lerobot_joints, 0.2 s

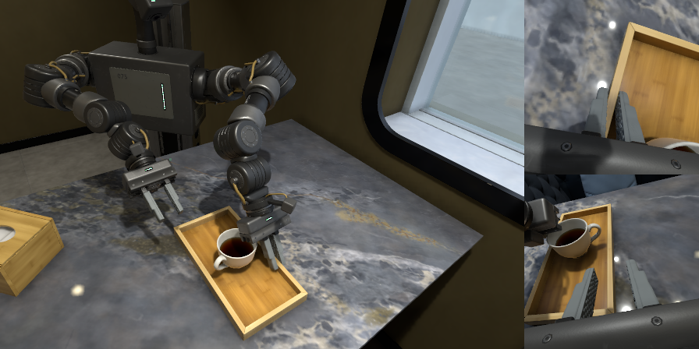R joints 104 -17 -102 61 -29 -15 -59, 652 293 97, 59 67 -45, 75 -66 0, 36. L joints -57 144 34 73 -58 2 -8, 680 547 24, 38 41 -83, 74 -67 1, 12. Torso joints 436. Camera 1167 540 612, -81 -7 -59, -14 99 7
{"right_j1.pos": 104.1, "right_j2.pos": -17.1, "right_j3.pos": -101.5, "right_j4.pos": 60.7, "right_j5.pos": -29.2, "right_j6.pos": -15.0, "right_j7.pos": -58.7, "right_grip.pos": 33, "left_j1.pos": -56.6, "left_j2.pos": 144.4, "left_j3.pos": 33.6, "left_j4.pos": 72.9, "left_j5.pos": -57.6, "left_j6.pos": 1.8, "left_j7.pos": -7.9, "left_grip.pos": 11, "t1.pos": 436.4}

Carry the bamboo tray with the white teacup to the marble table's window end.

{"right_j1.pos": 104.0, "right_j2.pos": -17.3, "right_j3.pos": -101.5, "right_j4.pos": 60.6, "right_j5.pos": -29.4, "right_j6.pos": -15.3, "right_j7.pos": -58.4, "right_grip.pos": 33, "left_j1.pos": -57.2, "left_j2.pos": 144.9, "left_j3.pos": 33.5, "left_j4.pos": 72.1, "left_j5.pos": -58.1, "left_j6.pos": 2.2, "left_j7.pos": -7.5, "left_grip.pos": 0, "t1.pos": 436.3}
